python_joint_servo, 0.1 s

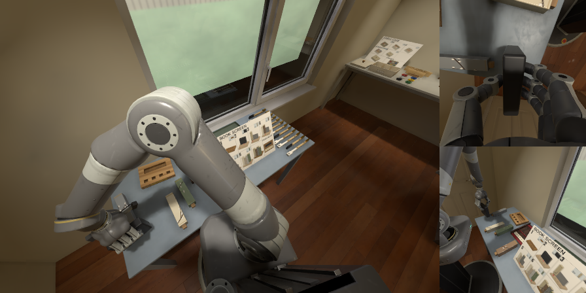R joints -41 33 39 111 -43 53 -127, 213 480 174, 0 0 -100, -88 -48 0, 30, tips 0 -28 175, 30 25 178, 0 25 178, -30 25 178. Torso joints 770. Base. Camera 14 138 873, 61 -16 -78, -25 -97 0
arm.servo_j([-0.715, 0.580, 0.673, 1.940, -0.747, 0.925, -2.217])
arm.gripper.move(0.030)
arm.move_thumb(0.000, -0.028, 0.175)
arm.move_index(0.030, 0.025, 0.178)
arm.move_middle(0.000, 0.025, 0.178)
arm.move_ring(-0.030, 0.025, 0.178)
torso.move(0.770)
base.move(0.000, 0.000, 0.000)

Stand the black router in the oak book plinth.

arm.servo_j([-0.707, 0.574, 0.666, 1.937, -0.736, 0.929, -2.196])
arm.gripper.move(0.016)
arm.move_thumb(0.000, -0.009, 0.168)
arm.move_index(0.030, 0.014, 0.175)
arm.move_middle(0.000, 0.014, 0.175)
arm.move_ring(-0.030, 0.014, 0.175)
